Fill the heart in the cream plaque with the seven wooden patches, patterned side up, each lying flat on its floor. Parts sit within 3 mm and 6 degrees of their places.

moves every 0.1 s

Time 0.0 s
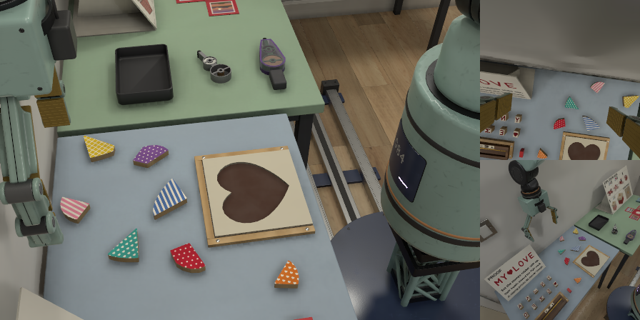C546 R445620359500600500482500598176e531468405

hold
R500489500
R500472500
R501466500
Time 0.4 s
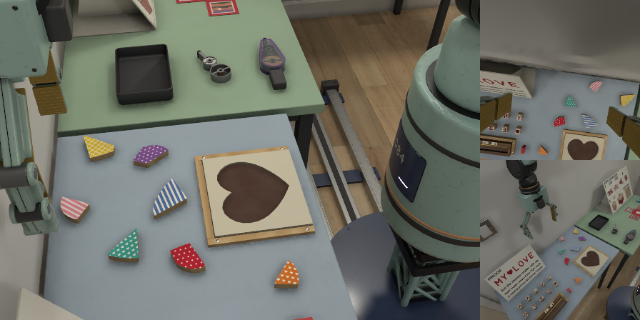C546 R445613359499600500482500598176e533467406

R500474500
R499488500
R500494500
hold
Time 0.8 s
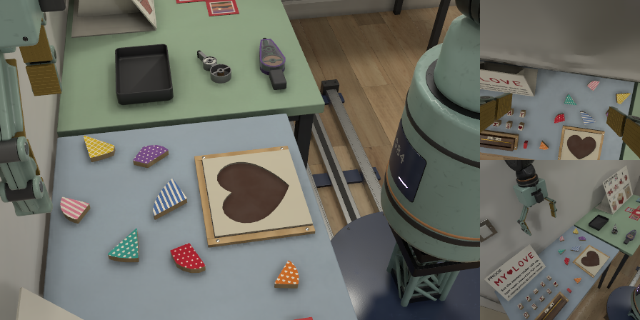C546 R445608359500600500482500598176e536465407

hold
hold
B500499500
B500494500
B500484500
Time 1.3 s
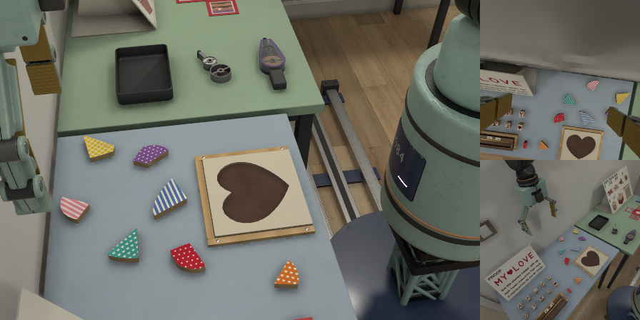C546 R445608360500600500482500598176e536465408

B500471500
B500460500
B500451500
B500445500
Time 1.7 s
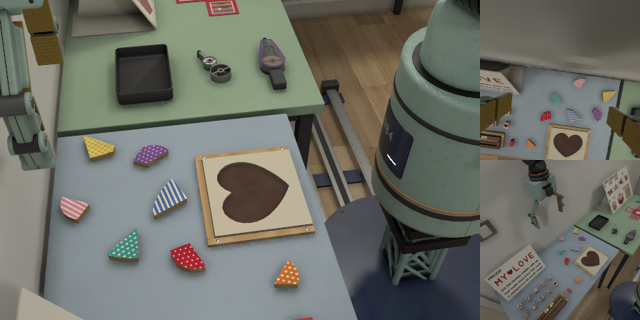C546 R442608377500600501482499598176e533465423

B499439500
B499436500
B500436500
R499500500 B500437500
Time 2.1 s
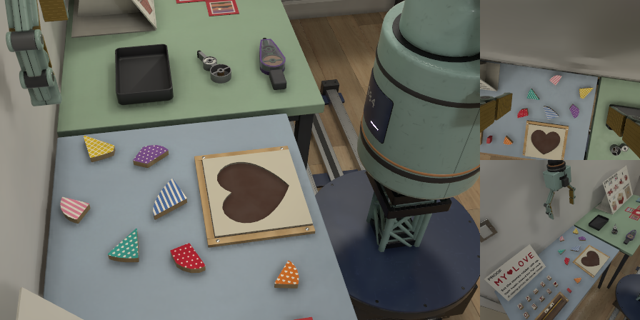C546 R437608403500600500482500598176e529465449

B500440500
B500445500
B500453500
B500463500
